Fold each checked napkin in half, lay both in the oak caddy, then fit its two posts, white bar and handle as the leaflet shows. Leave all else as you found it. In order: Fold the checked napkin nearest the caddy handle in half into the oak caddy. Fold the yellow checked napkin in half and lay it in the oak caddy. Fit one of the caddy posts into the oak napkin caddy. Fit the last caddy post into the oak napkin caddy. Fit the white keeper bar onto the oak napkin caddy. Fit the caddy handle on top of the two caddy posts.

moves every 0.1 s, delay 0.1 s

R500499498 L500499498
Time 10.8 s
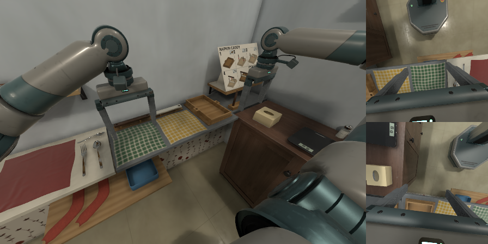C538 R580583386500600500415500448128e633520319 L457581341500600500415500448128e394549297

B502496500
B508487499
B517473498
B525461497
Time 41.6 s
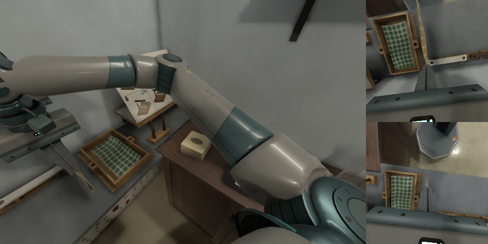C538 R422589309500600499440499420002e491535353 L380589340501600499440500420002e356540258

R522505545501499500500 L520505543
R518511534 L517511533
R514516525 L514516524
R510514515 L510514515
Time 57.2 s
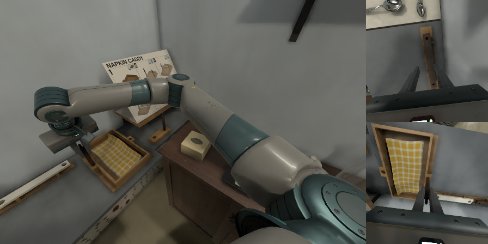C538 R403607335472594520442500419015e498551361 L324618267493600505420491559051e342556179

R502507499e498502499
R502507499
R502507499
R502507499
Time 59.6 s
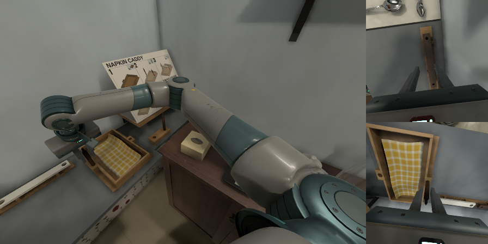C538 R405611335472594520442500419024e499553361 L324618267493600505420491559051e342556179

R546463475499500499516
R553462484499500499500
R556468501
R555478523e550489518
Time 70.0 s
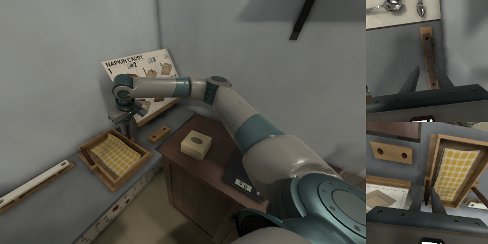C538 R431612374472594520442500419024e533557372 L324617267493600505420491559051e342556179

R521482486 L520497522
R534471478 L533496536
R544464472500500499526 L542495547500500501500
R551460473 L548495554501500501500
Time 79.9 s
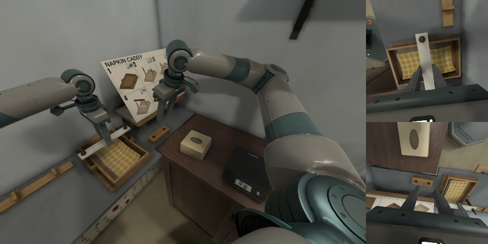C538 R479587371473595519442500419050e577546368 L416610353496600502419496559033e372548281

L500531499
L500524499
L500519498
hold
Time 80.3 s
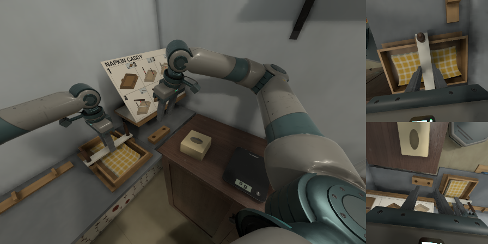C538 R479587371473595519442500419050e578546368 L416620353496600502419496559033e371555281

L500506498
hold
hold
hold
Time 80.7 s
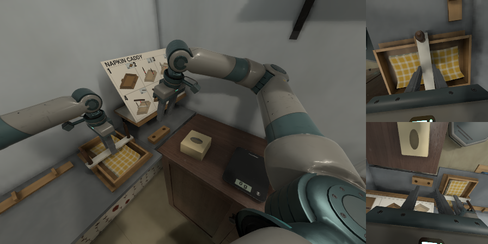C538 R479587371473595519442500419050e578546368 L416623353496600502419496559033e371557280

hold
hold
L500500499500500500523
hold
hold
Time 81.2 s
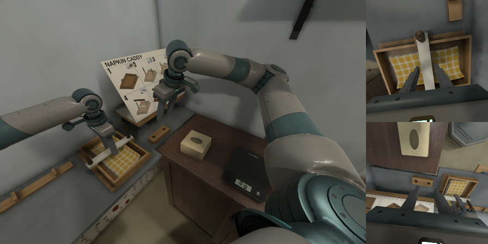C538 R479587371473595519442500419050e578546368 L416624353496600502419496559056e371557280

hold
L500490499
L499476499
L499457499e503473502
L500442498
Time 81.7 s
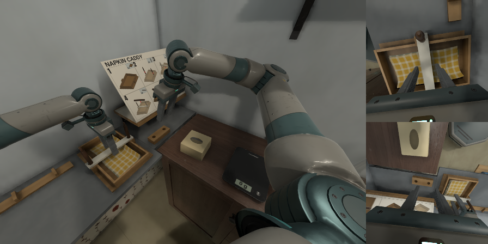C538 R479587371474595519442500419050e578546368 L416622353496600502419496559056e371556280

L500431498
L500426497
L491432490499500500488
L478447477
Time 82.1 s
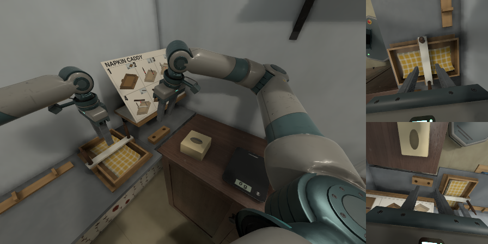C538 R479587371473595519442500419050e578546368 L416603353496600503419496559056e372545280

L463466463e472484466
L453482453500500499500e461493453
L447492448
L446497446
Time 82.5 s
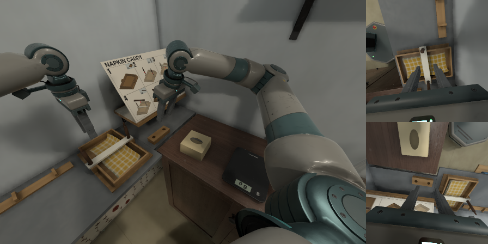C538 R479588371473595519442500419050e577546368 L407590344496600502419496559044e365538272

L446498445499500499500
L446499445
L446499445
L446500445e473507441
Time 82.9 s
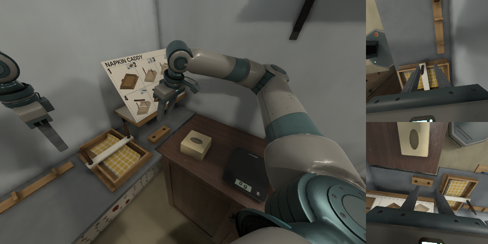C538 R479587371473595519442500419050e578546368 L393589330497600502419496559044e353540254

L446499445e476506439
L446499446499500499500e479507438
L446499446e483507440
L446499446
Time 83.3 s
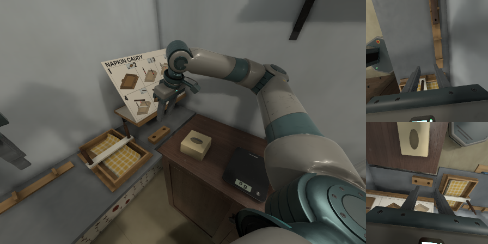C538 R479587371473595519442500419050e578546368 L374589312498600502419497559044e344542234

L446500446
L447499445499500500500
L447499445
L447499446499500500500
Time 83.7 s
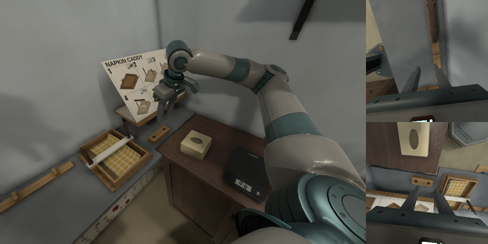C538 R479587371474595519442500419050e578546368 L357589296499600502419498559044e340545215

L447500447e500505449
L449501450499500500500
L455503455
L463505463
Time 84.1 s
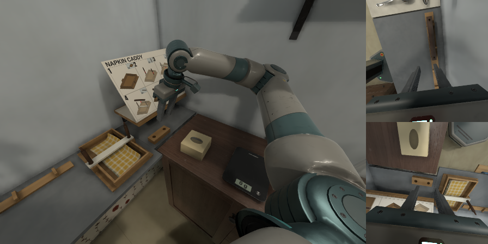C538 R479587371474595519442500419050e578546369 L340589280500600501419499559044e339546198

L470510471
L474515477499500500500
L478521482
L482526488
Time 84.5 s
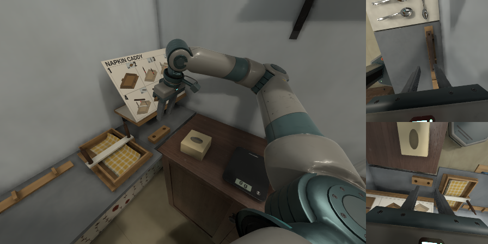C538 R479587371474595519442500419050e578546369 L329591270500600500419500559044e340549189

L486530493
L490533497
L493534500
L495535502
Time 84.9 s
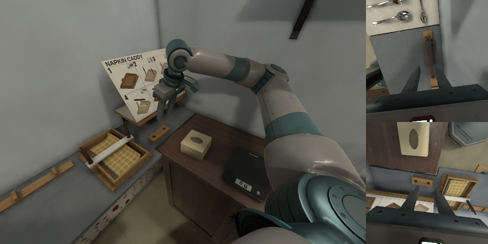C538 R479587371474595519442500419050e578546369 L323600267500600500419500559044e340552186

L495535503
L495533503e499507503
L497527502e500503502
L499516501e499503501
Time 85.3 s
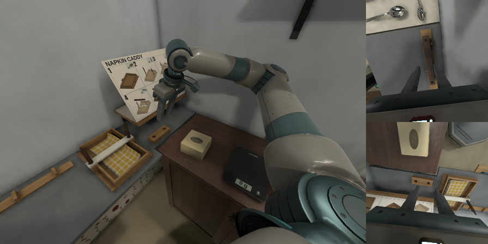C538 R479587371474595519442500419050e578546369 L322610267500600499419500559044e340555185

Le500502502
hold
hold
L501499500
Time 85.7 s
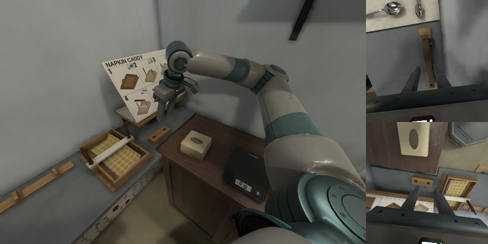C538 R479588371474595519442500419050e578546369 L321617268500600500419500559044e340556185

hold
hold
L502499501
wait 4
L499512500
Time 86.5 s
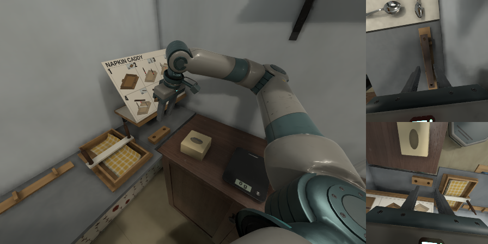C538 R479587371474595519442500419050e578546369 L321617268500600500419500559044e340556186

L496525501
L496535501
L497535501
L499525500
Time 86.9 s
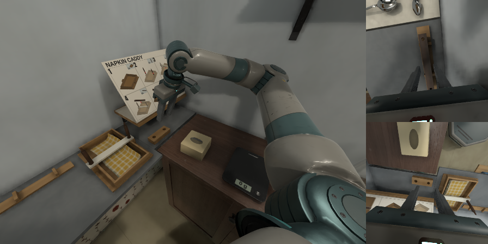C538 R479587371474595519442500419050e578546369 L320624269500600500419500559044e340558186

hold
hold
hold
hold
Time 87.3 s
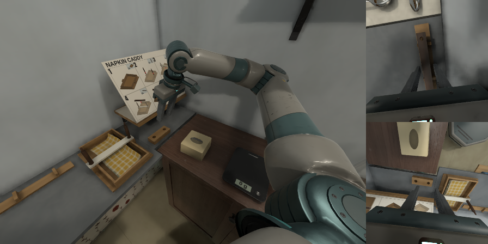C538 R479587371474595519442500419050e578546369 L319629269500600500419500559044e340560186

L502499500500500500460
L502499500500500500460
L501499500500500500464
hold
L501499499
hold
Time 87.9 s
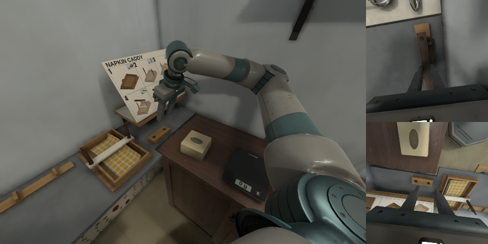C538 R479587371474595519442500419050e578546369 L320629269500600500419500559025e340560186

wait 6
L504485500
L509470502
L519459514
Re499500500 L529456526e497486523
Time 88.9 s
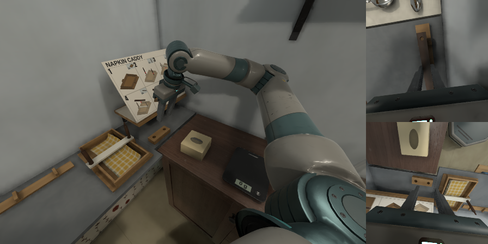C538 R479588371474595519442500419050e578546369 L320627269500600500419500559025e340560186

L537458537500500500500e496484534
L542459543e496483541
L544459546
L545460547
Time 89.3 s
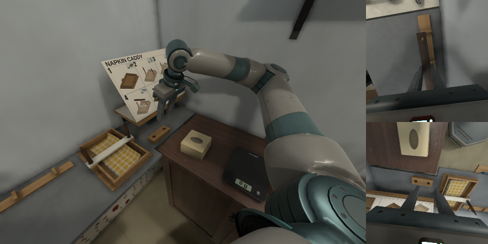C538 R479587371474595519442500419050e578545369 L330613278500600500419500559025e339554194

L546460547
L546460547
L547462547
L549466547
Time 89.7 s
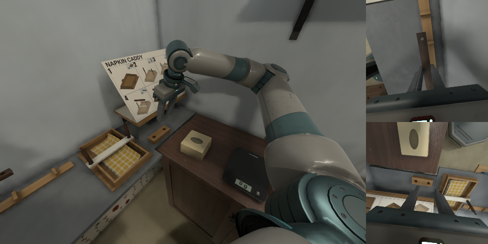C538 R479587371474595519442500419050e578545369 L344601293500600500419500559025e339550209

L552473547e511483559
L555481548e514484560
L557488547e516487559
L559494547e518492558
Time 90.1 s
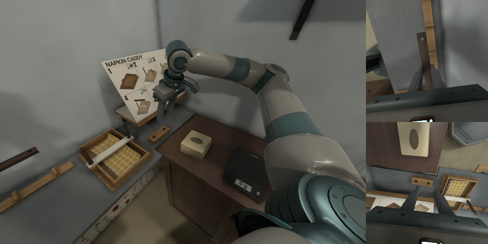C538 R479587371474595519442500419050e578545368 L359592308500600500419500559025e342545227

L560497546e521494559
L560499546e524495559
L561499546e528494560
L560499546
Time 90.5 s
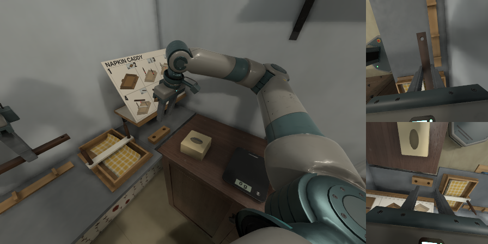C538 R479587371474595519442500419050e578545368 L377591322500600500419500559025e348542245

L561499546
L560499546
L559499545
L556499542e540496550
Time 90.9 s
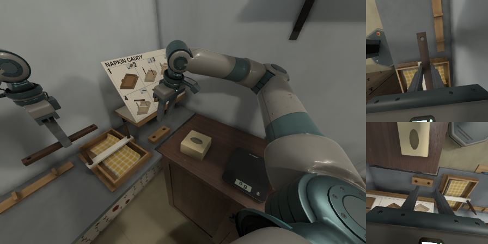C538 R479587371474595519442500419050e578545368 L393591335500600499419500559025e358540263

L547499535
L536499527
L525499518
L516500512
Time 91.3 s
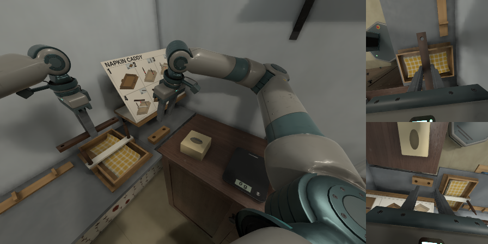C538 R479588371474595519442500419050e578545368 L411591349500600499419500559025e369539276

L511501508
L508503506
L506506503
L504508501
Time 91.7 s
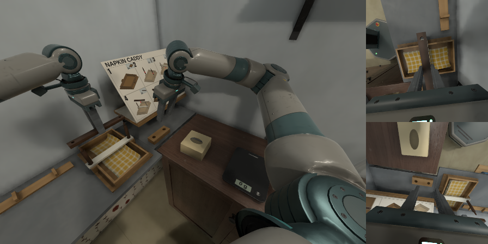C538 R479587371474595519442500419050e578545368 L416592352500600500419500559025e373539280

hold
hold
hold
hold
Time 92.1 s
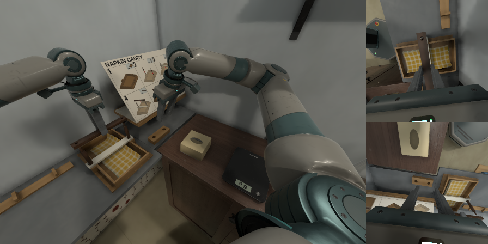C538 R479588371474595519442500419050e578545368 L417594353500600500419500559025e374540281

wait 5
L499499498
hold
hold
L499501498
L499503499500499500500
L499505499
L499506499
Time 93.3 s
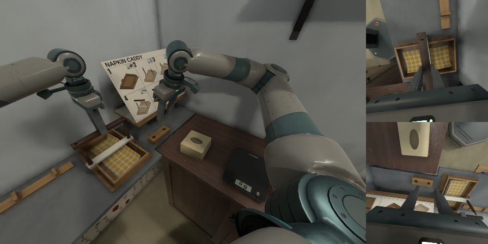C538 R479587371473595519442500419050e578545368 L417594353500600500419500559025e373541281

L500506499
L500507499
L500507499
L499507499
